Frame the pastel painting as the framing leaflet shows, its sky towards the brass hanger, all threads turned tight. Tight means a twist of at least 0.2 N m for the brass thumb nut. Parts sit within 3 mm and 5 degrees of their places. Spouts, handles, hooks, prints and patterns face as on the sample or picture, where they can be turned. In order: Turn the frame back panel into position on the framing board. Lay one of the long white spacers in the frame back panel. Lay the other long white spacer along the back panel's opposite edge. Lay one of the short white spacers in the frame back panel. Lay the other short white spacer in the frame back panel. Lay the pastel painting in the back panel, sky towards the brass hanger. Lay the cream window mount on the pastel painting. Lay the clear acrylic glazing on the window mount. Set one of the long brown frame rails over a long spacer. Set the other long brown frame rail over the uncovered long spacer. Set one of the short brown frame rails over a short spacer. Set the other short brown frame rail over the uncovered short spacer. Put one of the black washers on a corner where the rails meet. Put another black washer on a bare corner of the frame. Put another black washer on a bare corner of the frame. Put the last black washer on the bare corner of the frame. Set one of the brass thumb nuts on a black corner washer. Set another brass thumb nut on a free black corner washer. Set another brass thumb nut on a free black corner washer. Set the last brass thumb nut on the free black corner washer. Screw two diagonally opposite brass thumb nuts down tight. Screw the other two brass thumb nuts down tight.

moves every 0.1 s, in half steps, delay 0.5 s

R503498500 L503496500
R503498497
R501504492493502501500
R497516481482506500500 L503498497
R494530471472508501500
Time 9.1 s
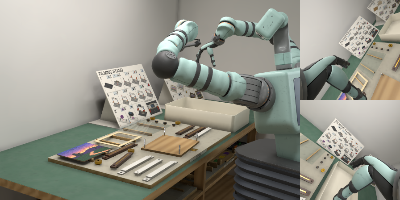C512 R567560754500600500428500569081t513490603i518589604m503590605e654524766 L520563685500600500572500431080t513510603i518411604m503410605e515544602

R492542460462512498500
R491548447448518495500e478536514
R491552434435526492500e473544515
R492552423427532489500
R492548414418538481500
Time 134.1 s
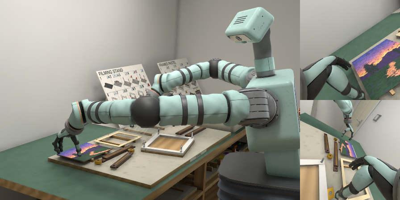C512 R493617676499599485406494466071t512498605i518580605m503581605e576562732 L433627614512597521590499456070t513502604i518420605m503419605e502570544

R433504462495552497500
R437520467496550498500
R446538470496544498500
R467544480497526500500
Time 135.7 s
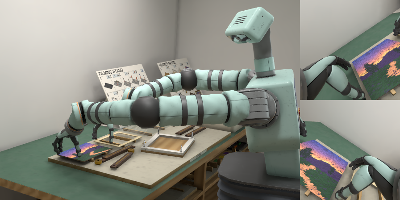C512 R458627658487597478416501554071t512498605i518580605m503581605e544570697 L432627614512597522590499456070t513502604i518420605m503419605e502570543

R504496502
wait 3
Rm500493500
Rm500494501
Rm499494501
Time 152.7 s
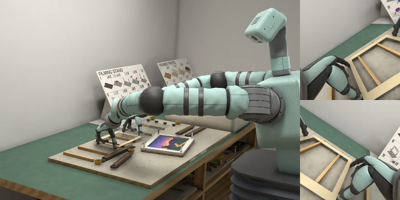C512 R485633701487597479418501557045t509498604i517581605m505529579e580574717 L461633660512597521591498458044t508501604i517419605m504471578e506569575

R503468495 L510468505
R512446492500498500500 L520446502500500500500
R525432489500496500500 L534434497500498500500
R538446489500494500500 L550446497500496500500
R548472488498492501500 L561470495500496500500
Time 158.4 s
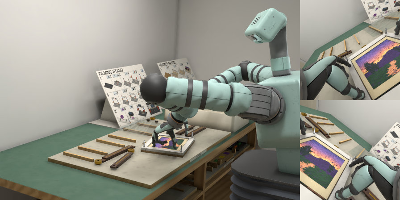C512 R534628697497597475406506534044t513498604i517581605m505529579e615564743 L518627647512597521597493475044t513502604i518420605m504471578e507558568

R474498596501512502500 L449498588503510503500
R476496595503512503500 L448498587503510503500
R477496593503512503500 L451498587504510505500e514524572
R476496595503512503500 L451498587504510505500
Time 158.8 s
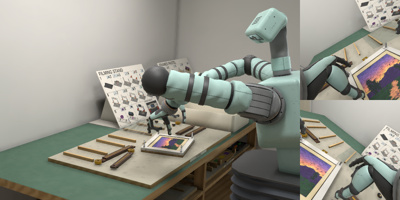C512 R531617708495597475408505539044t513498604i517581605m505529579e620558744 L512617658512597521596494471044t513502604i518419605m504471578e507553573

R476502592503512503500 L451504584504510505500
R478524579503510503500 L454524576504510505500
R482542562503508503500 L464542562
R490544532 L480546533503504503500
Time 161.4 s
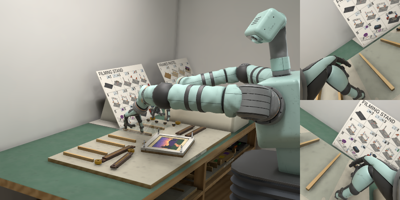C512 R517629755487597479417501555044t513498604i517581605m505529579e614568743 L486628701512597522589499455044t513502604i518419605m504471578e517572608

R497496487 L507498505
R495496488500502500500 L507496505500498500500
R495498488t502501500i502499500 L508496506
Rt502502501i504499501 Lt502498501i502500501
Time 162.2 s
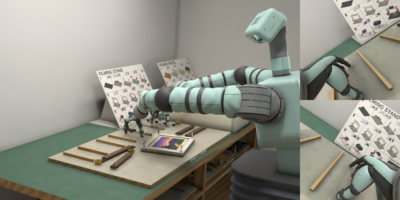C512 R516633753487597479418501557044t509498604i516581605m505529579e613570742 L487633703512597521590499457044t509502604i517419605m504471578e519575611

hold
hold
hold
R499482490 L507484499
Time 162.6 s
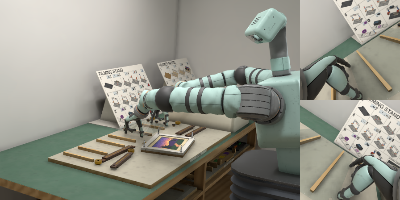C512 R516634753487597479418501558043t508500605i516582605m505529579e612570742 L487634703511597521591499458042t507500604i516419606m504471578e519575612

R501468489 L507468499
R504448483 L513446494502500499500e495468497
R509434479500496500500 L524434488502498499500e490456485
R518444472500494500500 L534444479502496499500
R524466464498492501500 L542466469500496500500
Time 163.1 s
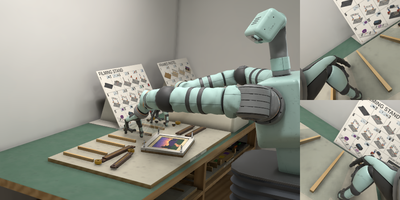C512 R516634753487597479418501558042t508501604i516582605m505529579e612570742 L487634703511597521591499458042t507499604i516419605m504471578e519575612

R527482461498490501500 L547482465500496500500
R529492460500488500500 L550492463502494499500
R530494458500488500500 L553496460500494497500
R532496454498490501500 L556494457499494498500
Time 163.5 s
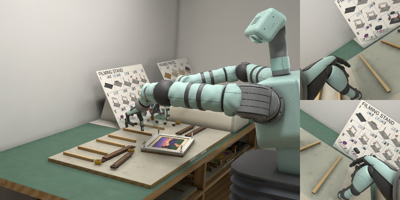C512 R517624751487597479418501557042t507501604i517582605m505529579e615565743 L488624702511597521591499459041t506499604i516419605m504471578e517568609

R535496452497490500500 L557494456500492500500
R536496453499488498500 L559496455502492499500e495480485
R535496452500488500500 L559496455500492497500
R535496452500488500500 L559496455499492498500
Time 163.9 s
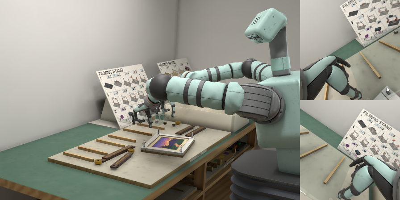C512 R523621745488597479415501553042t507501604i517582605m505529579e621562745 L497621694509597522593499464041t506499604i516419605m504471578e513563602

R536494450500488500500e523488502 L559496455499492498500
R535496452497488500500 L557496456500494500500
R529496460497488500500 L548496464500494500500
R522496468 L536496474
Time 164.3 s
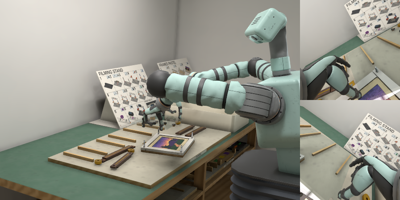C512 R531621737489597478412501547042t507501604i517582605m505529579e628560746 L509620685508597523595499470041t506499604i516419605m504471578e511559596

R510496478500494500500 L521496487
R502496487500496500500 L509496498500500500500
hold
hold
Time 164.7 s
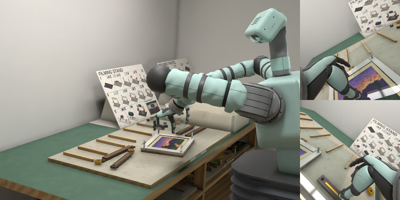C512 R538620729491597477409501541042t507501604i517582605m505529579e634558747 L520621675507597524597499477041t506499604i515419605m504471578e511554594

hold
B498504500
R499496490 B494515500
B489530500
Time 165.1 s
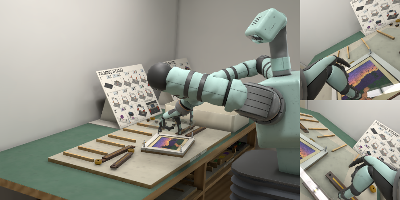C512 R541620725492597477408501538042t507501604i517582605m505529579e636558747 L525620671506597524598499480041t506499604i515419605m504471578e511553594

B484541500
L500494487 B482545500
L503494495502502499500 B483542500
B487533500
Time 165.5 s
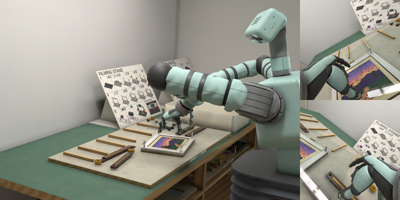C512 R541621725492597476408501538042t507501604i517582605m505529579e636558746 L525621670506597523598499480041t506499604i515419605m504471578e511553594

B493519500
L504500517
R502504506
hold
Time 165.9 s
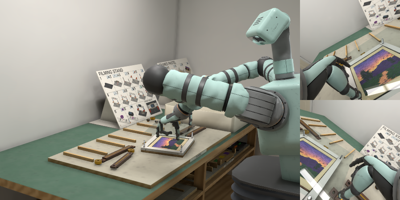C512 R538620704492597477408501538042t507501604i517582605m505529579e633558729 L522620649506597524598499480041t506499604i515419605m504471578e508553576

hold
hold
hold
hold
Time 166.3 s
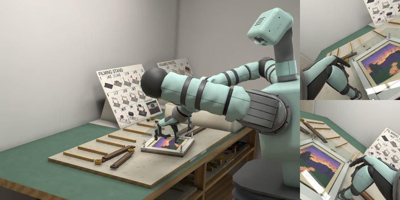C512 R537620697492597477408501538042t507501604i517582605m505529579e632558719 L520621643507597523598498480041t506499604i515419605m504471578e507553567

hold
hold
hold
R501502492 L503502503500502500500
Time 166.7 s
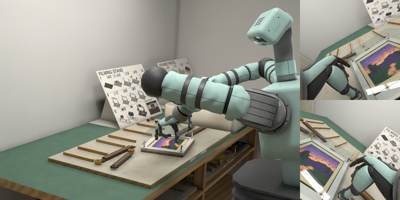C512 R537620698492597477408501538042t507501604i517582605m505529579e632558719 L521620643506597523598498480041t506499604i515419605m504471578e507553567

R502510493498500501500 L501506504500504500500
R502512493 L502506506
R499506493 L503504503500502500500
R498502491 L504502502
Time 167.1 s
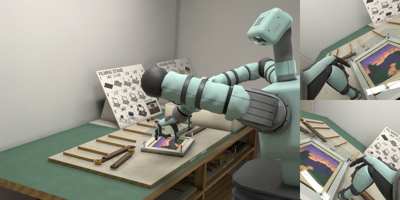C512 R537621698492597476408501538042t507501604i517582605m505529579e632558719 L521621644506597523598498480041t506499604i515419605m504471578e507553567

R499500490 L504500502
hold
hold
hold
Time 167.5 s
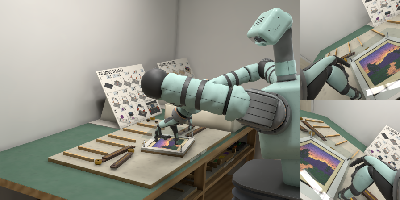C512 R538623698491597476408501539042t507501604i516582605m505529579e632559719 L520623644507597522598498479041t506499604i515419605m504471578e507554567

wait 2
R501500489 L503498500
R500504487497498500500 L502502499
R500506487 L502504499
R499508490 L503504500
R499508490 L504506502
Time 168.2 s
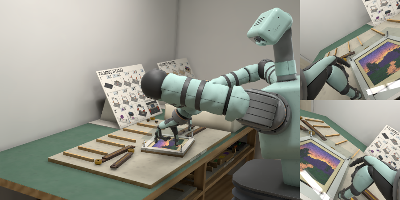C512 R537624698491597476408501539042t507501604i516582605m505529579e632559719 L520623644507597522598498479041t506499604i515419605m504471578e507555568

R499504490 L504504502
R499500490 L501500502
hold
hold
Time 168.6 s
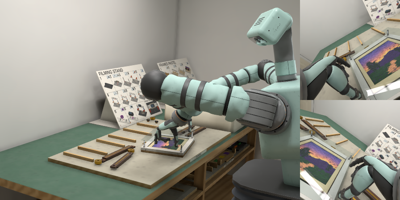C512 R538625698491596475408502539042t507501604i516582605m505529579e631560719 L520625644507597522598498479041t506499604i515419605m504471578e507556567

hold
hold
R501506492 L504504502
R499516490 L504514502
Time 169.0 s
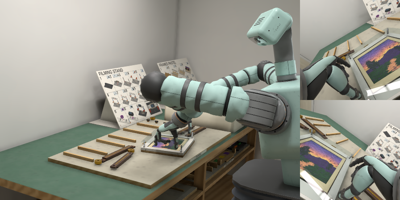C512 R537627698491596475408502539042t507501604i517582605m505529579e631561719 L520626644507597522598498479041t506499604i515419605m504471578e507557568

R499518490 L503516503
R499514490 L504514502500502500500
L504506502
Rt506497501i502498501
Ri503497501 Lt506506499
Rt505495500i503496501
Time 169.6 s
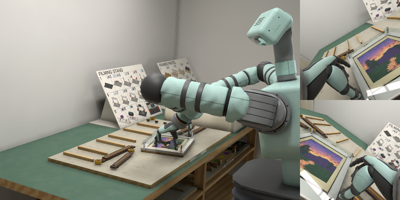C512 R537629698491596475408502539042t507501604i516582605m505529579e631562719 L520628644507597522598498479041t506499604i515419605m504471578e507558568

Rt505496500i503495501 Lt507505500i503502501
R500498497500500500500i503496501 L500498497500500500500t507502500
Rt506497500i503497501
hold
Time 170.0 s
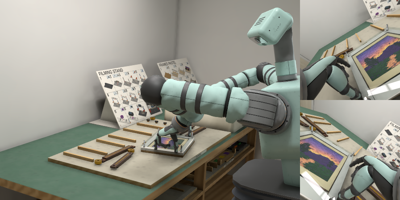C512 R538630698492596475408502539042t507501604i516582605m505529579e630563719 L520630644506597522598498479041t506499604i515418605m504471578e507560569

Rt506498500
Rt506499500
hold
R502496496
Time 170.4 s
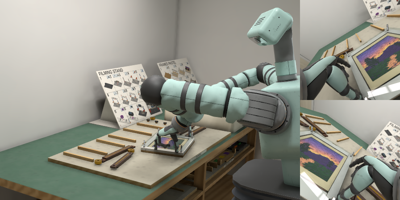C512 R537631698491596475408501539045t508497604i517580606m505529579e631563720 L520630643506597522598499479044t507502604i516419605m504471578e507560568

R502498499 L502498496
R504498502 L501500492
R505498503t504502500 L499500490t504500501
R505496506t505502500 L498498489t504499501
R504494507t504501500 L498494489t502497501
Rt501500500 Lt502499501
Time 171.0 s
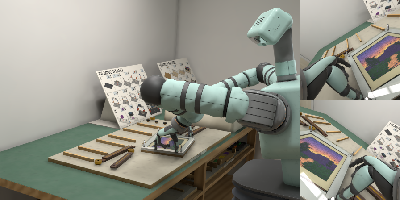C512 R538631698491597475408502539044t509497604i517579606m505529579e631563720 L520630643506597522598499479044t508502604i517420606m504471578e507560568

Rt498500500 L500496494t500501500
Rt497500500
hold
Rt499502500i499502499m500506509 L500496497t499496499i500503499m500494508
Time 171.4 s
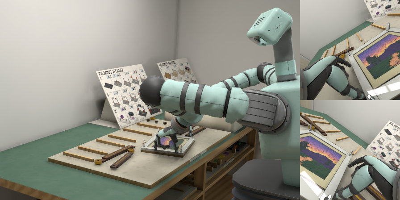C512 R538631700491596475408502539043t514498604i519578606m505529579e632563720 L520631642506597522598499478044t512502604i518420606m504471578e506560567

R502484499t499508500i499496499m499533526 L502480496t499501500i500498500m499462526
R503466500t500512500i499491499 L499458493m499455525
R508444506503502500500t500512500i499489500m499525515 L493438477498510501500
R517430517506504498500t500511500i500488500 L485428455497520503500m500477504
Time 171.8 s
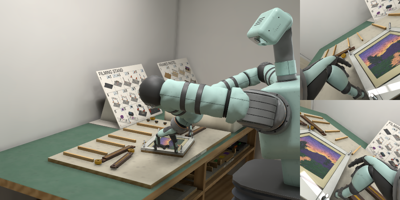C512 R538631701491596475408502539043t514498604i519578606m505529579e632563720 L519631641506597522598498479043t513502605i518420606m504471578e506560566

R531444536512506495500t500509500i500495500 L476444431497534505500m500487501
R547472555519508492500t500502500i500495500 L466470411494546508500m500492500
R553492565522510489500t500503500i500496500 L459482400494550508500
R556500568521510490500i500497500m500499500 L461484399494552508500
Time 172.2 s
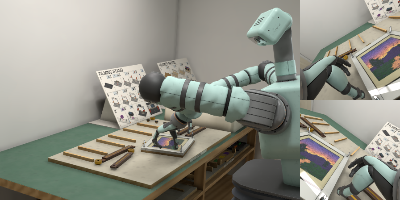C512 R539626701491597475408502539045t513506605i518573605m503556604e633561720 L519625640506597522597499478063t512503605i518418606m503436604e506557565

R549522561519510492500t500501500m500501500 L462486401491552508500
R539544546516508494500t500502500i500498500m500499500 L461486399491552508500
R523550527510504497500i500499500m500501500 L461484399491552508500
R509540511 L462484401491552508500
